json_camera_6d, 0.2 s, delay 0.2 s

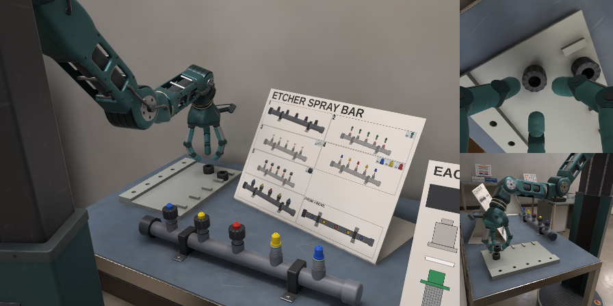R -65 3 1323, 6 93 36, -1 36 -93, 39, tips 0 -28 152, 24 14 152, -24 14 152. Base. Camera 556, -6 -93 -37
{"arm": {"position": [-0.065, 0.003, 1.323], "rotation": [0.998, -0.052, -0.036, -0.015, 0.362, -0.932], "gripper": 0.039, "thumb": [0.000, -0.028, 0.152], "index": [0.024, 0.014, 0.152], "middle": [-0.024, 0.014, 0.152]}, "base": [0.000, 0.000, 0.000]}

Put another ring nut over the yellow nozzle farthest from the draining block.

{"arm": {"position": [-0.065, 0.007, 1.327], "rotation": [0.998, -0.055, -0.036, -0.013, 0.363, -0.932], "gripper": 0.039, "thumb": [0.000, -0.028, 0.152], "index": [0.024, 0.013, 0.152], "middle": [-0.024, 0.014, 0.152]}, "base": [0.000, 0.000, 0.000]}
